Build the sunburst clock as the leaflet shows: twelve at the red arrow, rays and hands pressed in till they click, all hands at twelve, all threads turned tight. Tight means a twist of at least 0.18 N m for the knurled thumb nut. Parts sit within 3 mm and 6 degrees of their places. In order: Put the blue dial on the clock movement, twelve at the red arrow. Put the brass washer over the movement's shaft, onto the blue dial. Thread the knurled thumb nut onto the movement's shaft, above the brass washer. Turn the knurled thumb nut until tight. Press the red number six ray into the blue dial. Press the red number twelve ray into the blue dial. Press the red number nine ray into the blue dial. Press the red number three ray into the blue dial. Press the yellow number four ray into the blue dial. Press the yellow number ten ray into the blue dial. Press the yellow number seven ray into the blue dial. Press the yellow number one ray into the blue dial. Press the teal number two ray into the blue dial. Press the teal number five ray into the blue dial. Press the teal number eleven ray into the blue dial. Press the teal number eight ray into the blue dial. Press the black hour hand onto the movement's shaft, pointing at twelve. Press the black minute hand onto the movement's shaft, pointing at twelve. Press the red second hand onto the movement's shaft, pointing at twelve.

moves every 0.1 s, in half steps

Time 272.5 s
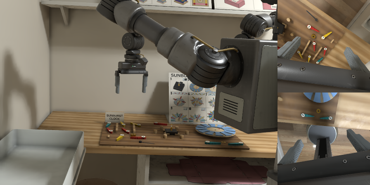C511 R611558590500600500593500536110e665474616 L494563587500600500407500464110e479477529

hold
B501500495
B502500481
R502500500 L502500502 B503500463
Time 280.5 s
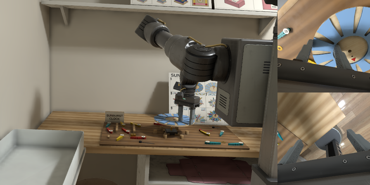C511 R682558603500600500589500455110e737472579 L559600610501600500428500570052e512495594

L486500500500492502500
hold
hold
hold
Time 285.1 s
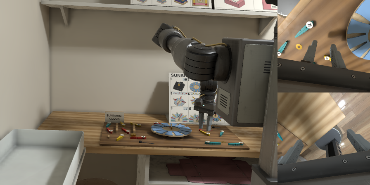C511 R683559603500600500589500455110e737473579 L585605604500600500436500577033e533502603

L608512472500514500500
L592524475500514500500e596522510
L555534487e564522505
L521538496e526528504
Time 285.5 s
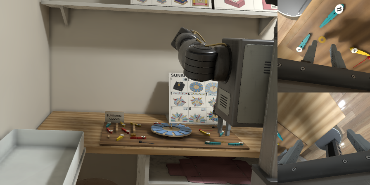C511 R683559603500600500589500455110e737473579 L603610599499600500443500582033e553506605

L500526500
L496510499
L498502500
hold
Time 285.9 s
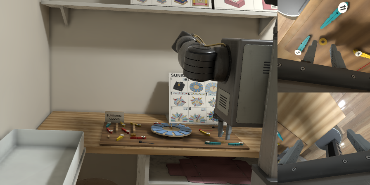C511 R682558603500600500589500455110e737473579 L603613599500600500443500582033e553509606

hold
hold
hold
L498508498
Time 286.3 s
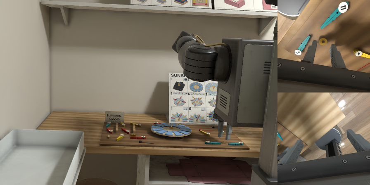C511 R682559603500600500589500455110e737473579 L603613599500600500443500582033e553509606

L498518498500498500500
L500524498
L500522498500498500500
L498514498
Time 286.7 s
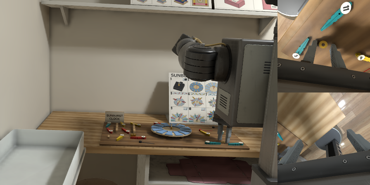C511 R682559603500600500589500455110e737473579 L603617599500600500442500581033e553513606

L498506498
hold
L500502498500500500481
hold
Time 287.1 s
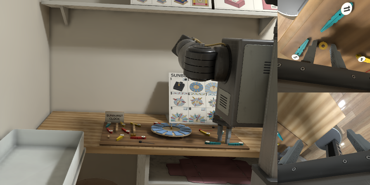C511 R682559603500600500589500455110e737473579 L603618599500600500442500581033e553514606

hold
hold
hold
hold
L500502500500500500493
L500502500500500500504
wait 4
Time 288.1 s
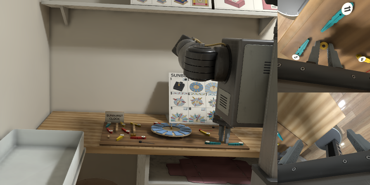C511 R682559603500600500589500455110e737473579 L603618599500600500442500581020e553514606

L500482500
L496460501500498500500
L480428509500492500500
L459416515500484500500e449426487
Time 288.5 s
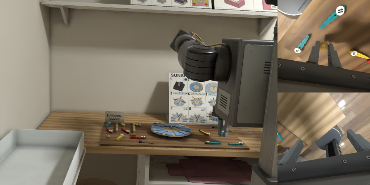C511 R683559603500600500589500455110e737473579 L601608600500600500439500579020e551508606

L426436530500470500500
L395474543500458500500
L380496550498450500500
L375502552500450500500e387500472
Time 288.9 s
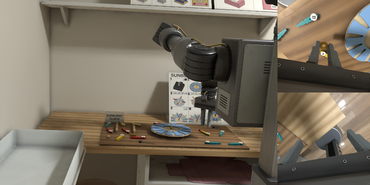C511 R682559603500600500589500455110e737473579 L580602608500600500418500557020e530501602

L378502548500450500500e398502468
L382500547500452500500e408504466
L384498547500452502500e413502463
L389500546500454502500e429506465
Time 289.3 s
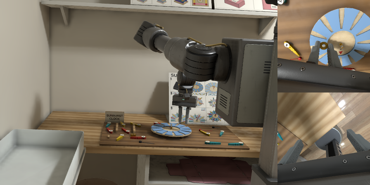C511 R682559602500600500589500455110e737473579 L555602618500600500403500526020e510501595

L415504536500464500500e448506473
L441506524502476500500
L474504512
L491500503
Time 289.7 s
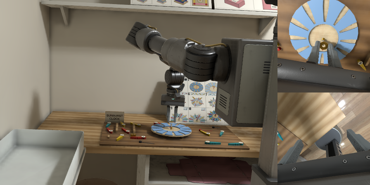C511 R682558603500600500589500455110e737473579 L545603623500600500401500512020e502503591

hold
hold
hold
L502500500
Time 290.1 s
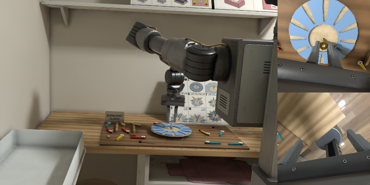C511 R682559603500600500589500455110e737473579 L545603622500600500401500512020e502502591

L504502499500498500500
L504512499
L500522498
L498528500
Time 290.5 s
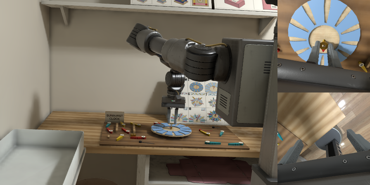C511 R682559603500600500589500455110e737473579 L545606622500600500401500511020e503504591

L500526500
L500520500502500500500
L500514500e498520502
hold
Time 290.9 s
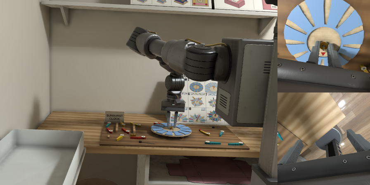C511 R682558603500600500589500455110e737473579 L545610622500600501401500511020e502508592

hold
L500500500
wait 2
L500504500
L500510500
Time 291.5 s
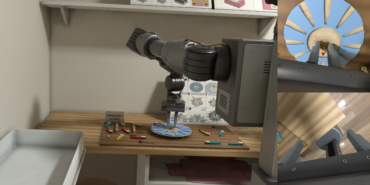C511 R682559603500600500589500455110e737473579 L545610622500600501401500511020e502509592

L500514500
L500512500
L500506500
hold
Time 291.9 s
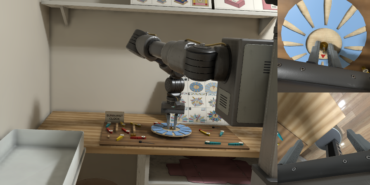C511 R682559603500600500589500455110e737473579 L545612622500600501401500511020e502510592

hold
L500500500500500500512
hold
hold
hold
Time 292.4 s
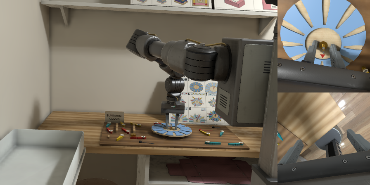C511 R682559603500600500589500455110e737473579 L545612622500600501401500511032e502510592

hold
hold
L500482500
L496462497500500500505
L477442492500494500500
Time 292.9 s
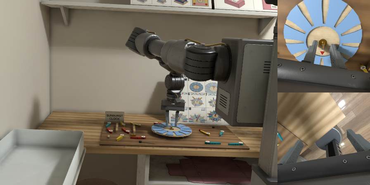C511 R682559603500600500589500455110e737473579 L544607622500600501401500511032e502508591

L452438484500488500500
L419456474500480500500e433470444
L394484466498474500500e422490434
L379498461498468500500e416500423
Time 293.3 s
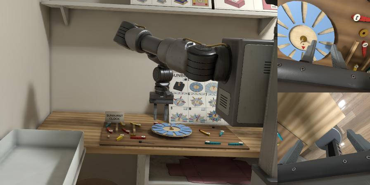C511 R682558603500600500589500455110e737473579 L527600616500600501400500495037e489503581

L379502461498468500500e421506419
L379500461500468500500e426508414
L389504463498472500500
L418528472498478500500e458536448
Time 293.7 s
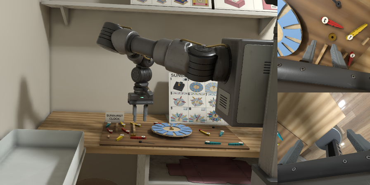C511 R682558602500600500589500455110e737473579 L503601609501600500403501474037e474505564

L450554483500486502500e476548476
R502500502 L477562494500494502500
L494548501
L500528498
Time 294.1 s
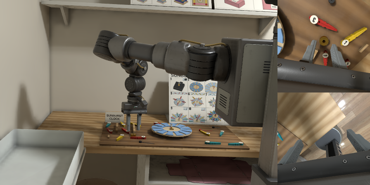C511 R682559603500600500589500455110e737473579 L499612607500600499404500470037e471513562

hold
hold
L500500500
hold
